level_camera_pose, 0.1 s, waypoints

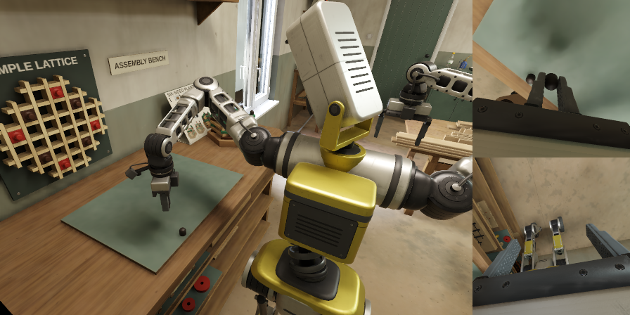R 547 337 763, 0 100 0, 88 0 -47, 110. L -204 529 621, 0 100 0, -11 0 99, 21. Base. Camera 632, 2 49 87, 100 -3 0
R637584441500600500588500453110 L449632405500600500489500599021 B500500500

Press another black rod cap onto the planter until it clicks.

L450629428501600501487499599012
